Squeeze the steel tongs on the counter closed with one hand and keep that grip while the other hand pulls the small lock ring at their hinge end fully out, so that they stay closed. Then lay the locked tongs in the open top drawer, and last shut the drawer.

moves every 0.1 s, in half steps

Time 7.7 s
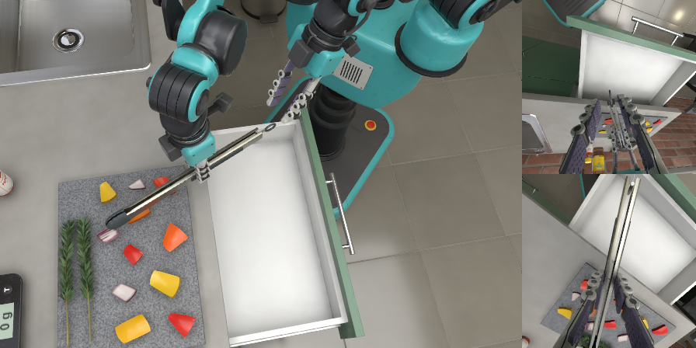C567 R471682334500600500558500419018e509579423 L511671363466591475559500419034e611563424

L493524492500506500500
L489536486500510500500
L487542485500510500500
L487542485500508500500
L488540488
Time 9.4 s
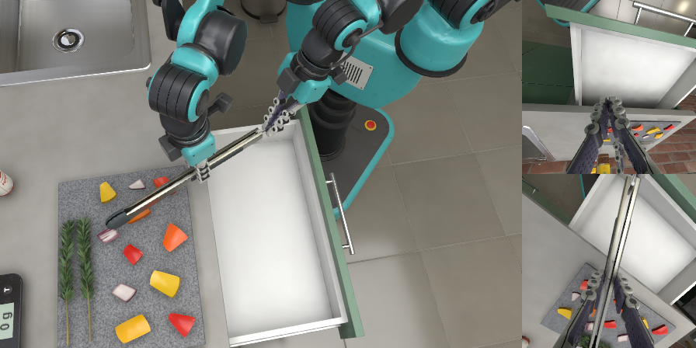C567 R471682334501600500559500419018e509579423 L507684359464591478553500415003e595563415

R501498503499500502500
L506498505
L512498508
L517498510
L520500513
L522500514
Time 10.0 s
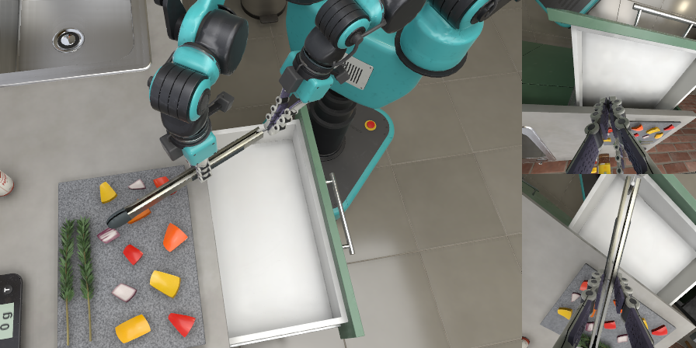C567 R472682334501600500558500419018e509579423 L508683360464591478553500415003e597563416

L522500514
hold
L512498508
hold
hold
L506498505500498500528
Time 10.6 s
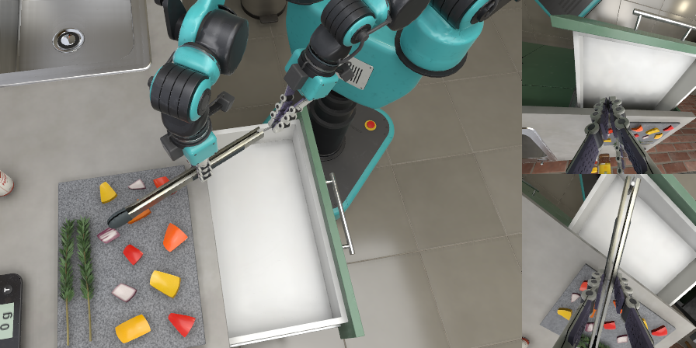C567 R472682334501600500559500419018e509579423 L510683361464590477553500415003e599563417

hold
hold
hold
L503498503
L508484506
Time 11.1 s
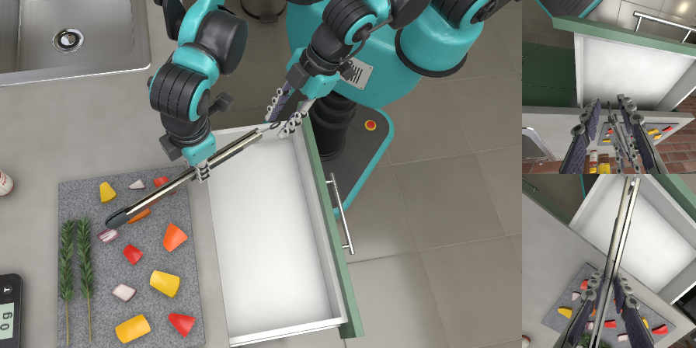C567 R471682334500600500558500419018e509579423 L511683361464590477553500415034e599563417

L518466508500500500466
L537444501500502500500
R502498501500498500500 L555434485499504502500
R507498499500494500500 L571450455498510504500
R515500496500486500500 L580478424498514505500
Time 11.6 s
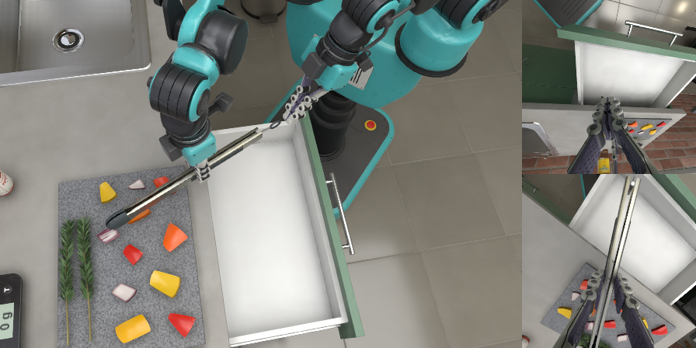C567 R471682334500600500559500419018e509579423 L518674360463590478552500414000e611563426

R528502491500474500500 L584504402497516507500
R537506486500466500500 L582520390496518509500
R547506484500458500500 L581528387494518508500
R552506482500454500500 L582530386495518506500
R555508481500450500500 L582532386495516506500
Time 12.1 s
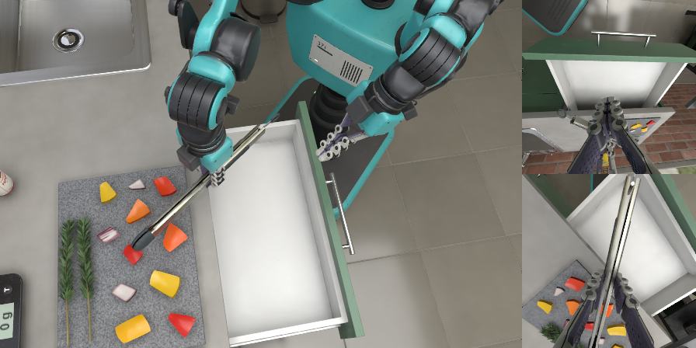C567 R478683331500600500576500435018e511579421 L534677339455588482541502409000e603563422

R555508481500450500500 L582532386495516506500
R555508481500448500500 L582532386495516506500
R555506481500450500500 L582532386496518505500
R555506481498450499500 L582532386496518505500
R554508483498450499500 L579536387496518505500
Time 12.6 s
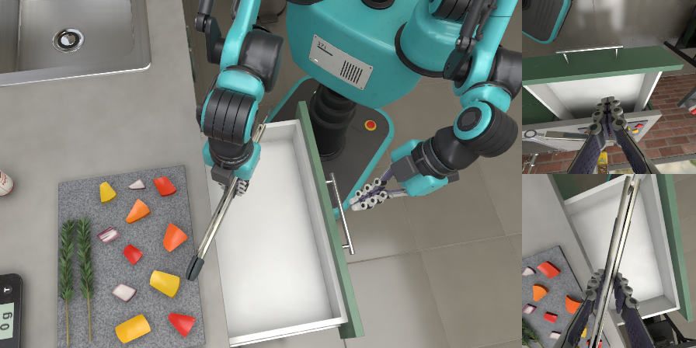C567 R489685327500600500594500465018e515580419 L550684316449585485529501404000e598565399

R552510482498448499500 L573546390495518506500
R549512483500448500500 L566560396497518507500
R547514484500450500500 L551576411498514505500
R543520487500450500500 L534590430498510504500
R541532488500456500500 L513602451
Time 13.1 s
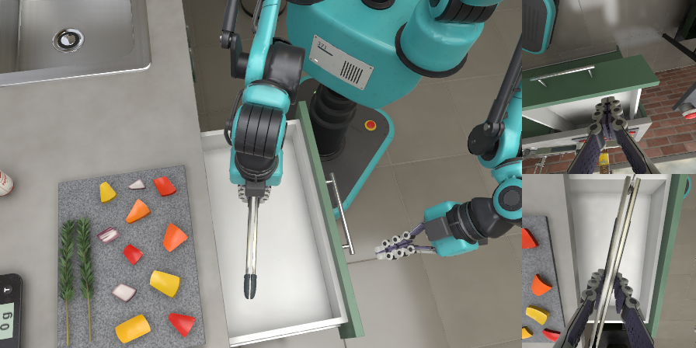C567 R499688323500600500600500499018e518582416 L562696296443582490518501402000e600575373

R541548488500462500500 L496608470
R532574488500474500500 L486610483
R523600493 L480606491
R512620497 L482588496
R506628501 L485564500
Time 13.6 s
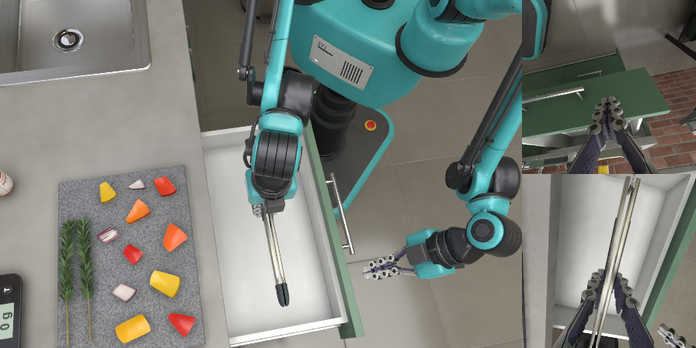C567 R505704321500600500599500517018e519588408 L560717291443582490517500402000e599590355

R503630503 L490538502
R501624503
R500608504
R499588502
R499568502
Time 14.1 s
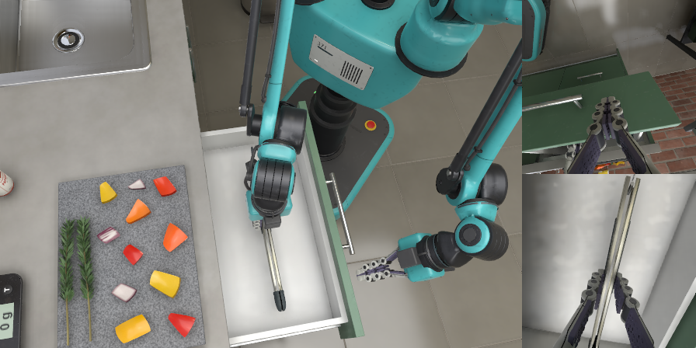C567 R505728321500600500598500517018e518601398 L559722291443582490518500402000e598593352

R499552502
R501536503
R501522503
hold
R499504502500500500537
